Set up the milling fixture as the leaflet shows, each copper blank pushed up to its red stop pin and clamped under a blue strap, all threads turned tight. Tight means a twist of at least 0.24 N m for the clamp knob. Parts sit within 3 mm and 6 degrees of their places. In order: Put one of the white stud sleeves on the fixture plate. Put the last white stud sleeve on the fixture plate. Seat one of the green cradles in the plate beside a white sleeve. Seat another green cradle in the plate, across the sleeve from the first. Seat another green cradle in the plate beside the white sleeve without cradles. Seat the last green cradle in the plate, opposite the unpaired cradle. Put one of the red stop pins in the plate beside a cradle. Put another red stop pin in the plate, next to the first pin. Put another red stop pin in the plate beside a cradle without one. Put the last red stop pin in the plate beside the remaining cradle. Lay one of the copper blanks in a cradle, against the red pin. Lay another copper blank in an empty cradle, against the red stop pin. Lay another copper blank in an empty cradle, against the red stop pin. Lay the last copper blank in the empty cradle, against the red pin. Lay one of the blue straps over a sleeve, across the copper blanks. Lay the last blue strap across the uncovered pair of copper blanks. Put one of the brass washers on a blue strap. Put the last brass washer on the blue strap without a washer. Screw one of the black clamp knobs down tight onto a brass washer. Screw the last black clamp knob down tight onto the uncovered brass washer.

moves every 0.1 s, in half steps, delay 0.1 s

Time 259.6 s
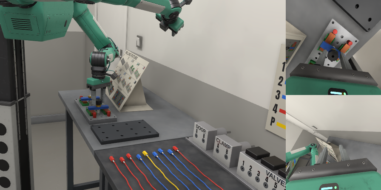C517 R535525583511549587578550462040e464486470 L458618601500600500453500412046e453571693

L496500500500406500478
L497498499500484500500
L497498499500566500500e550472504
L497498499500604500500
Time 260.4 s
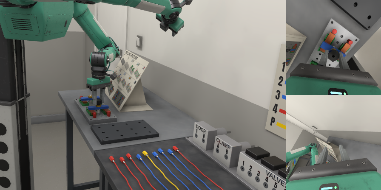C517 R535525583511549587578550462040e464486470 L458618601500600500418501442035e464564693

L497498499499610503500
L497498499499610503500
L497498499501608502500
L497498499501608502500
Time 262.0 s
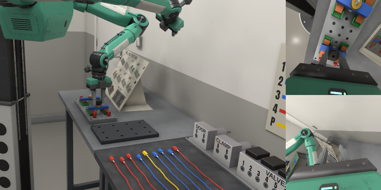C517 R535525583511549587578550462040e464486470 L457618600500600500591500542035e500520670

L501498502500600500500
L501498502500562500500
hold
hold
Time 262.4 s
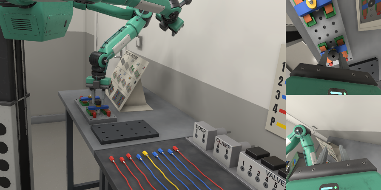C517 R535525583511549587578550462040e464486470 L457618600500600500599500484035e503513663

L501498502500500500500
hold
L498498501
hold
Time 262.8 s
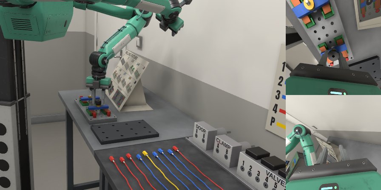C517 R535525583511549587578550462040e464486470 L457618600500600500599500483035e503513663

hold
hold
L499498503500452500512
L501498502500406500500
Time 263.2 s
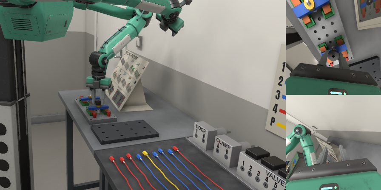C517 R535525583511549587578550462040e464486470 L457618600500600500599500488035e503513663

L501498502500392500500
L498500501502392499500
L496500500502392499500
L496500500499392498500
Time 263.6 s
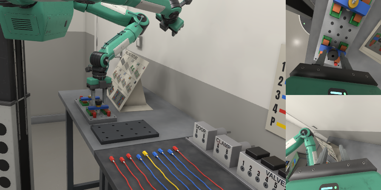C517 R535525583511549587578550462040e464486470 L458618600500600501569500572047e497527676

L496500502499392498500
L498500501499392498500
L498500501501392497500
L498500501502392499500
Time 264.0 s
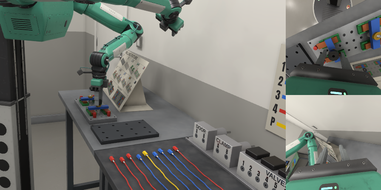C517 R535525583511549587578550462040e464486470 L458618601500600500494500600047e489539684

L497498499500392500500
L496498500499392498500
L496500500501392497500
L498500501502392499500
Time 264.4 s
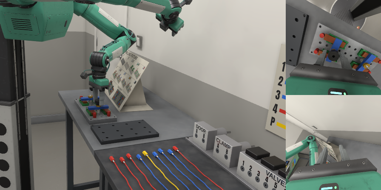C517 R535525583511549587578550462040e464486470 L457618600500600500422500563047e479550689

L498500501499392498500
L498500501499392498500e455540513
L497498499499392498500
L497498499501392497500
